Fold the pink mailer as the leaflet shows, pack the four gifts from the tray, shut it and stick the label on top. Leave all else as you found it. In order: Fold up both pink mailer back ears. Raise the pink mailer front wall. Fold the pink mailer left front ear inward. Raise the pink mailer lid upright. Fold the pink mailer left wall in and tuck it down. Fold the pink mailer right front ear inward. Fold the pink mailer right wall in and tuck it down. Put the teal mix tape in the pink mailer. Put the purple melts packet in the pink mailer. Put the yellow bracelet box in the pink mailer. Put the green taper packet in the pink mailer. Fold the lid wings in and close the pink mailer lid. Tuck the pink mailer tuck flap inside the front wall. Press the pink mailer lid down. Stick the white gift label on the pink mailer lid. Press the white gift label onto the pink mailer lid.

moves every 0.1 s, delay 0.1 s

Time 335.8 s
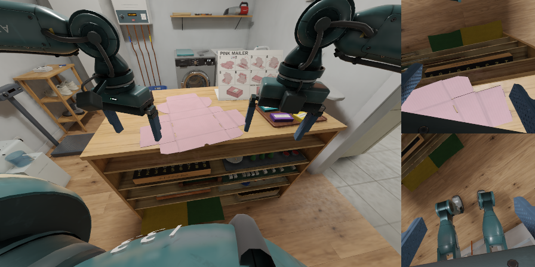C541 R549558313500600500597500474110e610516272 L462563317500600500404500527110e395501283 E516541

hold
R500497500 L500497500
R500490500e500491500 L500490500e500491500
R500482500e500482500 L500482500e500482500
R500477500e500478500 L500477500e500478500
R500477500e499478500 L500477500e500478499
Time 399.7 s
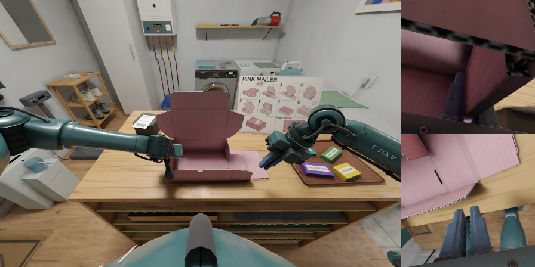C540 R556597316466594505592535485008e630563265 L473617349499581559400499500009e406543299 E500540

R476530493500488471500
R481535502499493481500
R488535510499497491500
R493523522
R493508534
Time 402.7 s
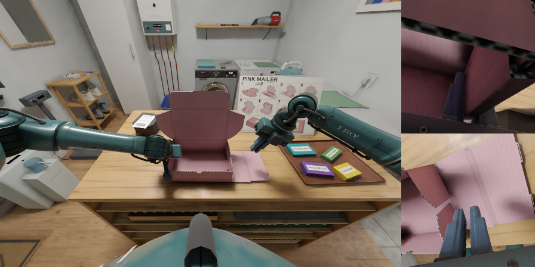C540 R557597338462592511590539483008e623561277 L473617348503581559400503501009e405543298 E500540

R543518505502507515500 L497511497498498491500
R542519504503508516500 L498511497498498491500
R539520503503508515500 L498511497498498492500
R523527502502504511500
R503533501501501506500
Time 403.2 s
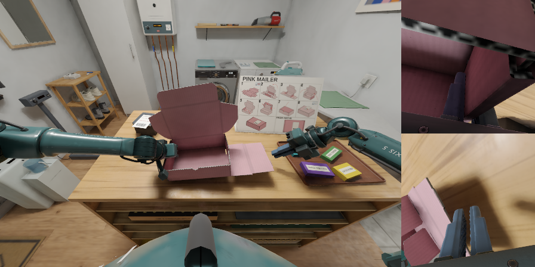C540 R580607340440577522572564474008e634560257 L472617348515579559402518501009e398545293 E500540

R486523501 L500511497498499499500
R475508501
R472501501
R474501501500500500500
R484501501
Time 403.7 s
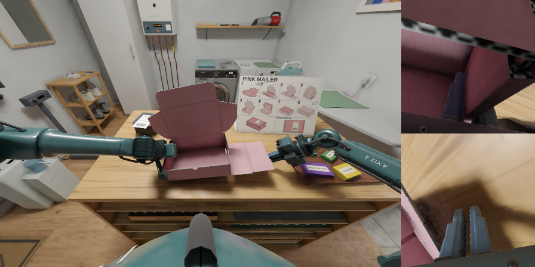C540 R570614340437574523570567475008e632565258 L472617348516579559402519501009e398545292 E500540

hold
hold
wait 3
R500502501
R500502502
hold
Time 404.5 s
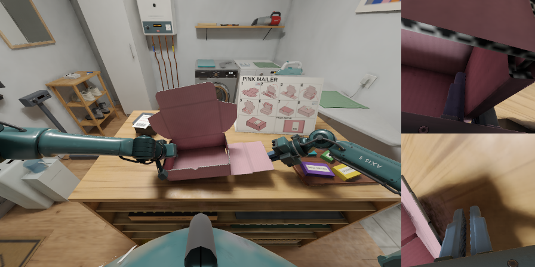C540 R567615340437574523570567475008e631566260 L472617348516579559402519501009e398545292 E500540

hold
hold
R496494499499498497540 L501511497498499504500
R491487498498496494540 L501511497498499507500
R486481499498494493540 L501511497498499508500
R481477500498492492540 L501511497498499508500
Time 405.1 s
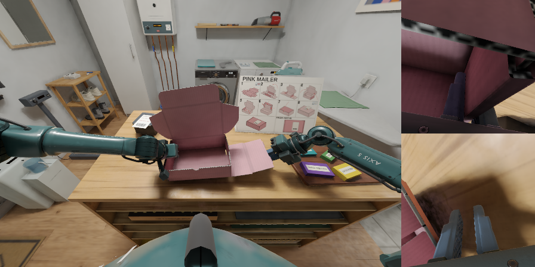C540 R565612340440577520574563476021e631565262 L473617348511580559401513501009e400544294 E500540

R477477501497490490540 L500512498498499509500
R474479502497489489540 L500512498498499509500
R472483503498489488533e478494537 L499514498
R471487504498489487500e475491538 L498515498
R469490505500490486500e472494536 L498516498
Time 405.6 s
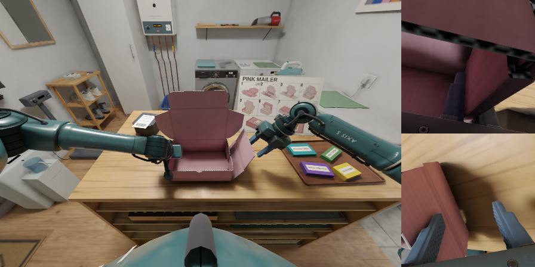C540 R553600340454588506588547489066e622564277 L474617348501581559400501501009e405543298 E500540

R469494507503492485500e470493534
R471499506505495484500e471493529
R473504506506499484500
R475510505506501486500
R479515504507502488500
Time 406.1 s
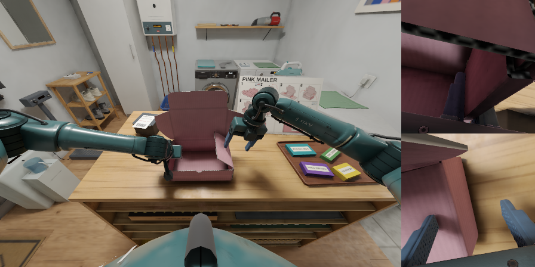C540 R538598342482598508598518502080e607560295 L473617349501581559400501501009e405543298 E500540

R487520504507502489500
R494523504506501491500
R501524504505501495500
R506524503505501498500
R511522503505501497500
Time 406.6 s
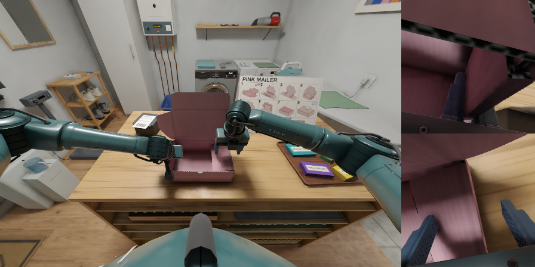C540 R532608344500598520600500500081e599562299 L474617349500581559400499500009e406543299 E500540

R514521503504501495500
R516517502502501494500
R516513501500501495500
R515508501501501497500
R517505502504501498500
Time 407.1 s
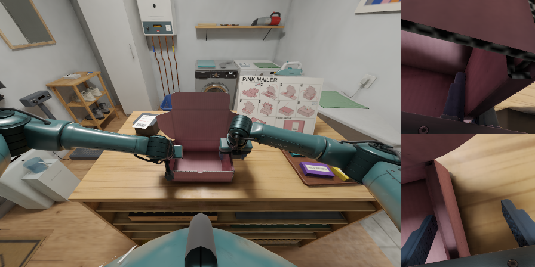C540 R539616344507596527600493499082e602564297 L474617349500581559400499500009e406543299 E500540

R520503506510501497500
R523500509517502496500
R523496511520502496500
R519494511519502496500
R514496509512502496506
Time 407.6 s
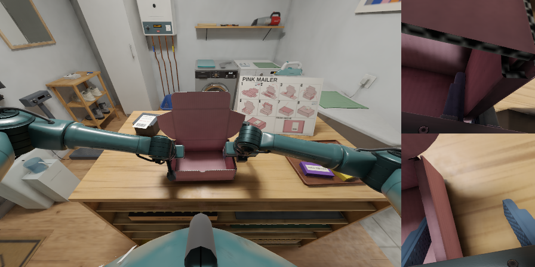C540 R543615346505587548600496498085e609565291 L475617348499581559400500499009e408544300 E500540

hold
R510504506
R509508506501504498500
R509510506 L492515498
R509511505
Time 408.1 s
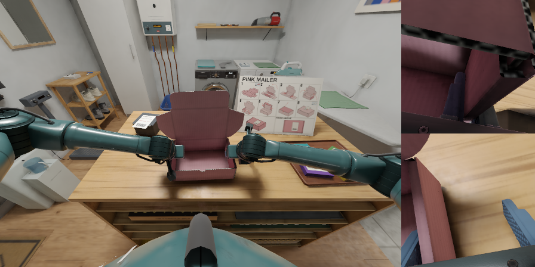C540 R544615347505582557600495499084e611566289 L475617349499581559400500499009e408544300 E500540

R508512505
R508513504
R507514504
R507515503
R507514503
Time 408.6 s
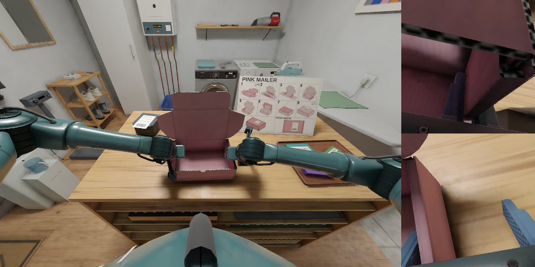C540 R544617348504581558600497498083e611567289 L475617349498581559400499498009e408544300 E500540

hold
R507513504
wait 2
R503509505499502495490
R499505506
R497501507500502495460
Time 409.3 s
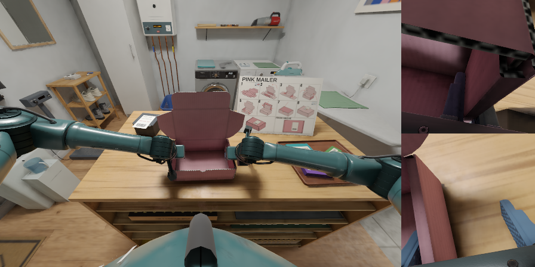C540 R543617348503583556600497499075e610567289 L475617349498581559400499498009e408544300 E500540

R495497507502501496460
R495494508502502497460
R496493508502502497468
R500495507
hold
